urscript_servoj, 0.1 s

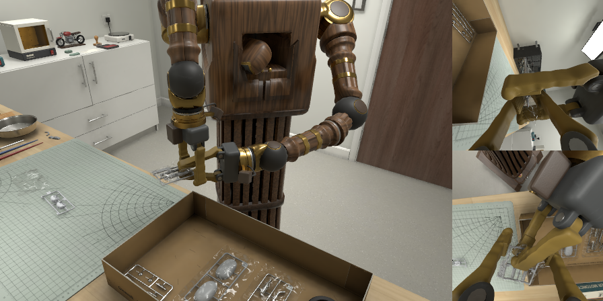R joints 137 1 0 110 -1 -26 66, 444 -245 145, 0 0 -100, 91 41 0, 54. L joints 49 0 104 71 -35 -17 -2, 448 -262 153, 12 -99 0, 12 2 99, 5. Torso joints 489. Camera 1052 -271 538, -86 15 -49, 17 99 0
servoj([2.3950, 0.0195, -0.0041, 1.9229, -0.0223, -0.4524, 1.1530]) # right
rq_move(117) # right
servoj([0.8533, -0.0025, 1.8210, 1.2394, -0.6190, -0.2940, -0.0325]) # left
rq_move(242) # left
set_torso([0.489])

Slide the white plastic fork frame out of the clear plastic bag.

servoj([2.3937, 0.0207, -0.0047, 1.9182, -0.0227, -0.4563, 1.1520]) # right
rq_move(128) # right
servoj([0.8532, -0.0025, 1.8208, 1.2405, -0.6190, -0.2939, -0.0321]) # left
rq_move(248) # left
